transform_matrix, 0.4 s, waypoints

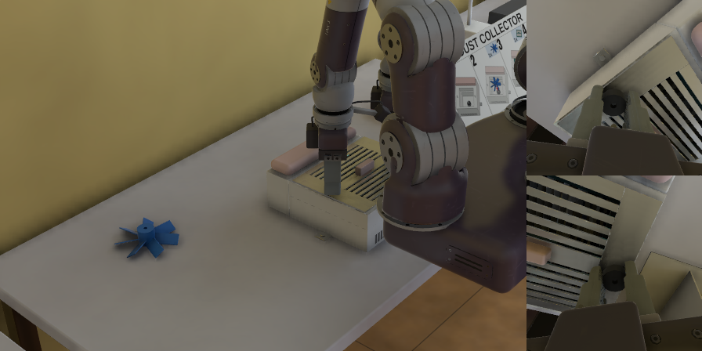R 312 -97 102, 0 0 -100, 50 -87 0, 25. L 311 92 102, 1 1 -100, 63 -78 0, 26. Base. Camera -544 1143 924, 60 -62 -51, -73 -68 -4
right matrix: 0.865 0.501 0.005 0.312 0.501 -0.865 0.005 -0.097 0.007 -0.002 -1.000 0.102; gripper: 0.025
left matrix: 0.777 0.629 0.007 0.311 0.629 -0.777 0.009 0.092 0.011 -0.003 -1.000 0.102; gripper: 0.026
base: 0.000 0.000 0.000

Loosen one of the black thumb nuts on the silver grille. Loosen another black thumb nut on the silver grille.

right matrix: 0.870 0.494 0.004 0.310 0.494 -0.870 0.004 -0.099 0.006 -0.002 -1.000 0.102; gripper: 0.036
left matrix: 0.777 0.629 0.008 0.309 0.629 -0.777 -0.004 0.090 0.004 0.008 -1.000 0.102; gripper: 0.041
